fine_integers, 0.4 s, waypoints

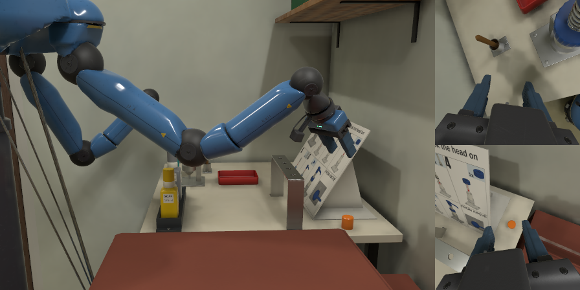R 553 -696 231, 62 -8 -78, -13 -99 0, 49. L 568 37 119, 47 -17 -87, -87 -25 -42, 56. Base. Camera -353 -1228 466, 65 73 -22, 74 -67 -1
55304,-69638,23132,29179,-1831,10195,4901,56803,3679,11892,-22462,18127,-7285,5594,0,0,0

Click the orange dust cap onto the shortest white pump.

55645,-70665,7120,29951,449,9753,4901,56797,3684,11839,-22464,18127,-7284,5594,0,1,0
